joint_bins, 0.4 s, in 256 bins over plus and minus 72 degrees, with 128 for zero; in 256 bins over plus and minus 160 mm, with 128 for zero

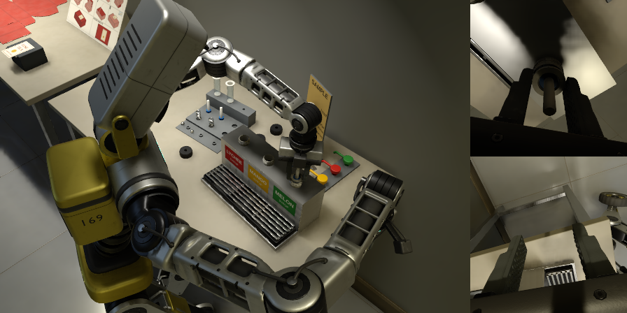R joints 124 60 -121 96 -74 88 -76, 449 -340 243, 0 0 -100, -96 -29 0, 50. L joints 104 1 -108 74 108 -78 -56, 465 -44 180, 0 0 -100, 83 -56 0, 33. Torso joints 403. Base. Camera -2 -694 1062, 28 64 -72, 92 -40 0

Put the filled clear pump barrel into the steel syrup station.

128 128 128 128 128 128 128 115 127 128 128 128 127 129 128 67 128 128 128 128
